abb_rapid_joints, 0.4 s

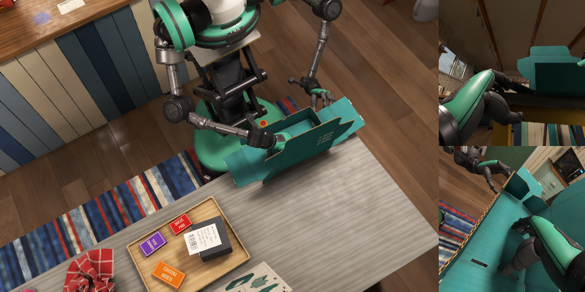R joints 43 22 -39 85 66 -76 -49, 502 -42 876, 6 0 -100, 14 99 1, 89, tips 15 -4 125, 21 99 125, 4 99 125, -12 99 122, -28 99 105. L joints 29 49 -89 81 77 84 7, 432 192 840, 83 -55 -9, -33 -36 -88, 60, tips 15 -8 125, 21 -82 126, 4 -85 125, -12 -86 122, -27 -88 110. Torso joints 290. Base. Camera 1086 -487 2395, -43 15 -89, 49 87 -9
T_ROB_R: MoveAbsJ [43.3,22.5,-39.3,84.9,66.3,-75.9,-48.9], vmax, fine, tool0;
T_ROB_R: g_MoveTo 88.6;
T_ROB_R: Set_thumb [15.2,-4.4,124.6];
T_ROB_R: Set_index [21.2,99.2,125.3];
T_ROB_R: Set_middle [3.8,99.2,125.3];
T_ROB_R: Set_ring [-12.5,99.5,122.0];
T_ROB_R: Set_little [-28.0,99.3,105.1];
T_ROB_L: MoveAbsJ [29.4,49.2,-89.0,81.5,77.5,84.1,7.4], vmax, fine, tool0;
T_ROB_L: g_MoveTo 60.3;
T_ROB_L: Set_thumb [15.2,-8.4,124.6];
T_ROB_L: Set_index [21.2,-82.1,125.6];
T_ROB_L: Set_middle [4.0,-85.1,125.0];
T_ROB_L: Set_ring [-12.4,-85.5,121.7];
T_ROB_L: Set_little [-27.4,-87.9,109.6];
Set_torso [290.0];
Set_base [0.0,0.0,0.0];

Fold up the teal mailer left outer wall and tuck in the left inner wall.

T_ROB_R: MoveAbsJ [42.8,22.3,-39.8,83.3,66.2,-75.7,-50.0], vmax, fine, tool0;
T_ROB_R: g_MoveTo 84.9;
T_ROB_R: Set_thumb [15.8,-1.9,125.2];
T_ROB_R: Set_middle [5.2,96.9,127.1];
T_ROB_R: Set_ring [-12.4,99.3,121.9];
T_ROB_R: Set_little [-27.9,99.2,105.1];
T_ROB_L: MoveAbsJ [41.9,66.2,-91.5,96.1,67.1,60.8,16.7], vmax, fine, tool0;
T_ROB_L: g_MoveTo 62.4;
T_ROB_L: Set_thumb [15.3,-8.2,124.6];
T_ROB_L: Set_index [21.3,-86.4,125.6];
T_ROB_L: Set_middle [4.0,-85.3,125.0];
T_ROB_L: Set_ring [-12.4,-85.7,121.7];
Set_base [0.1,0.0,0.0];
